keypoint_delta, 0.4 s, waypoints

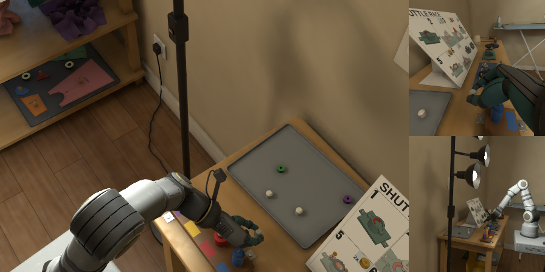R 115 1103 499, 66 69 31, 42 1 -91, 4, tips 13 29 104, 14 53 105, 6 38 53. Base. Camera 1214, 0 83 56, 100 0 0

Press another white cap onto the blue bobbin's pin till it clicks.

R451500483516499467506499473t501510497i501490497m500500500 B500500500
